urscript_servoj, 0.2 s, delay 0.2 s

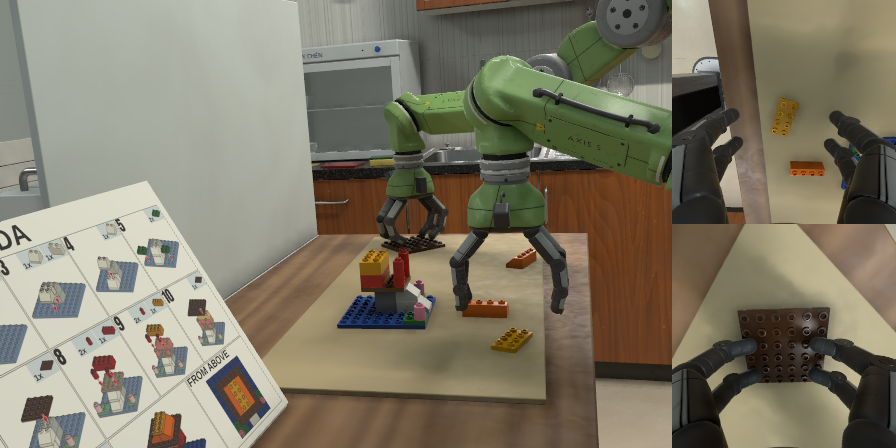R joints 20 38 6 44 147 106 -99, 597 -389 23, 0 0 -100, -70 -71 0, 52, tips 19 -34 134, 18 34 134, -18 34 134, -18 -34 134. L joints -16 -34 46 98 125 141 -38, 344 122 74, 0 0 -100, 100 3 0, 99, tips 19 58 147, 18 -58 147, -18 -57 147, -18 58 147. Torso joints 768. Base. Camera 234 1015 366, 35 -92 -20, -94 -34 -8
servoj([0.3559, 0.6622, 0.1018, 0.7637, 2.5609, 1.8439, -1.7281]) # right
rq_move(149) # right
set_thumb([0.019, -0.034, 0.134]) # right
set_index([0.018, 0.034, 0.134]) # right
set_middle([-0.018, 0.034, 0.134]) # right
set_ring([-0.018, -0.034, 0.134]) # right
servoj([-0.2780, -0.5980, 0.7961, 1.7132, 2.1829, 2.4686, -0.6554]) # left
rq_move(54) # left
set_thumb([0.019, 0.058, 0.147]) # left
set_index([0.018, -0.058, 0.147]) # left
set_middle([-0.018, -0.057, 0.147]) # left
set_ring([-0.018, 0.058, 0.147]) # left
set_torso([0.768])
set_base([0.000, 0.000, 0.0000])

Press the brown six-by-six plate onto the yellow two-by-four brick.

servoj([0.3565, 0.6826, 0.0750, 0.7362, 2.5836, 1.7951, -1.7059]) # right
rq_move(148) # right
set_thumb([0.019, -0.035, 0.133]) # right
set_middle([-0.018, 0.034, 0.133]) # right
servoj([-0.2781, -0.5956, 0.7966, 1.7100, 2.1820, 2.4697, -0.6561]) # left
rq_move(53) # left
set_middle([-0.018, -0.058, 0.147]) # left
